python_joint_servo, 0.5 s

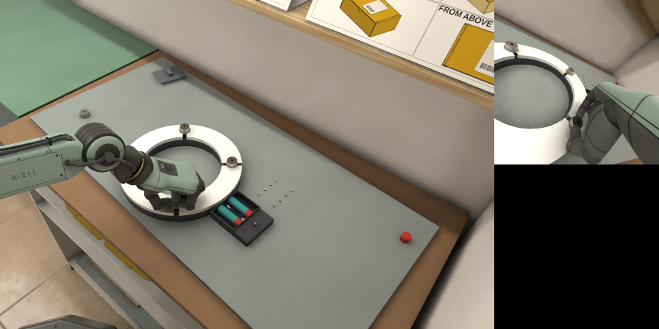R joints 10 -11 91 -14 -45 24, 484 -89 808, 0 0 -100, 89 -46 0, 9, tips 22 36 129, 24 74 130, 8 54 76, -13 52 67. Torso joints 825. Base. Camera 168 -549 1510, 53 45 -72, 68 -73 5
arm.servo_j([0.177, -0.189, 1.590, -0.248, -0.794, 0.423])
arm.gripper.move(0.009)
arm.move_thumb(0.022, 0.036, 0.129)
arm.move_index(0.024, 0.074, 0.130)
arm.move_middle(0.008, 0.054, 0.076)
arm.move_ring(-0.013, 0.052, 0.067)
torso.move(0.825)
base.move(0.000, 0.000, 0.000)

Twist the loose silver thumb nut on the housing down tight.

arm.servo_j([0.003, -0.129, 1.535, -0.587, -1.072, 1.146])
arm.gripper.move(0.000)
arm.move_thumb(0.023, 0.045, 0.125)
arm.move_index(0.026, 0.065, 0.126)
